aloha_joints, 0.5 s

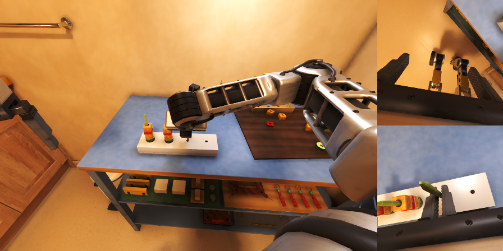R joints 86 45 -95 124 -132 97 108, 458 -204 918, 53 -30 -79, -49 -87 0, 8. L joints 109 45 -87 108 -72 101 -115, 397 169 1054, 0 0 -100, 0 -100 0, 110. Torso joints 374. Camera 116 -37 1256, 68 -34 -65, -44 -90 0
[1.902, 0.781, -1.523, 1.887, -1.255, 1.761, -2.000, 1.00, 1.506, 0.789, -1.663, 2.161, -2.310, 1.692, 1.877, 0.07, 0.374]

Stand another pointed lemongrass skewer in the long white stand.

[1.902, 0.780, -1.523, 1.885, -1.255, 1.761, -2.001, 1.00, 1.492, 0.786, -1.670, 2.154, -2.326, 1.683, 1.881, 0.06, 0.374]
